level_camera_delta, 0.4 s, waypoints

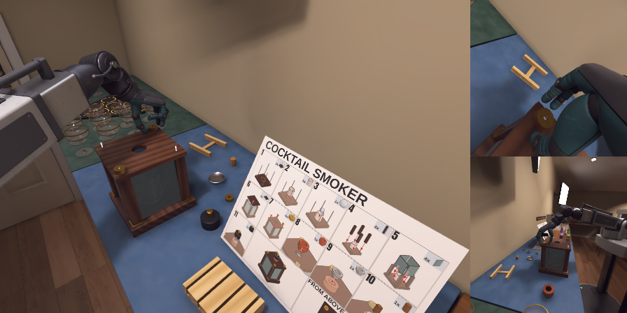R -259 379 732, 0 100 0, 63 0 78, 43, tips 15 19 122, 24 77 123, 6 76 123, -9 31 78, -18 32 70. Base. Camera 1457, -1 56 83, 100 2 0

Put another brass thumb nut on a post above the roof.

R526476498500502500501t500499500i500500500m500501500r500500500l500500501 B500500500
